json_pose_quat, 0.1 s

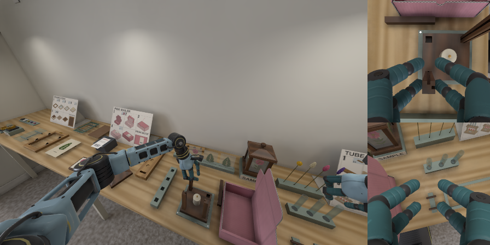R 506 -341 1140, 45 -11 -88, -24 -97 0, 23, tips 19 -19 131, 19 20 131, -19 20 131, -19 -20 131. L 531 123 973, 0 -41 -91, -100 0 0, 13, tips 19 15 130, 19 -14 128, -19 -15 131, -19 15 131. Base. Head 21 30. Camera 138 31 1522, 81 31 -51, 35 -94 0
{"right": {"position": [0.506, -0.341, 1.140], "rotation": [0.029, 0.964, -0.115, 0.239], "gripper": 0.023, "thumb": [0.019, -0.019, 0.131], "index": [0.019, 0.020, 0.131], "middle": [-0.019, 0.020, 0.131], "ring": [-0.019, -0.020, 0.131]}, "left": {"position": [0.531, 0.123, 0.973], "rotation": [0.149, 0.690, -0.692, 0.151], "gripper": 0.013, "thumb": [0.019, 0.015, 0.130], "index": [0.019, -0.014, 0.128], "middle": [-0.019, -0.015, 0.131], "ring": [-0.019, 0.015, 0.131]}, "base": [0.000, 0.000, 0.000], "head": [0.362, 0.528]}

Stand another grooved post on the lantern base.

{"right": {"gripper": 0.024, "thumb": [0.019, -0.020, 0.131]}, "left": {"gripper": 0.000, "thumb": [0.019, -0.009, 0.116], "index": [0.019, 0.019, 0.106], "middle": [-0.019, 0.024, 0.104], "ring": [-0.019, -0.024, 0.104]}}
